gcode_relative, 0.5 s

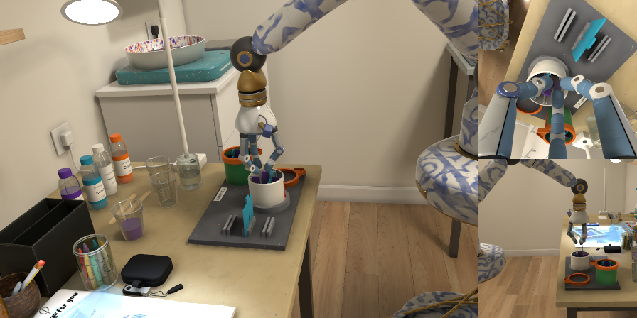R 576 0 139, 0 1 -100, 97 -25 -1, 12, tips 0 -16 146, 11 7 146, -11 7 145. Camera 560 893 566, 6 -91 -41, -99 -2 -11

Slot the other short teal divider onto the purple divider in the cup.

G91 G1 X30.9 Y58.5 Z-4.6 A-0.9 B-2.6 C0.0 S17.0
M100 (thumb) 0.0 0.1 1.1
M100 (index) 1.0 0.3 0.7
M100 (middle) -1.4 0.6 1.3
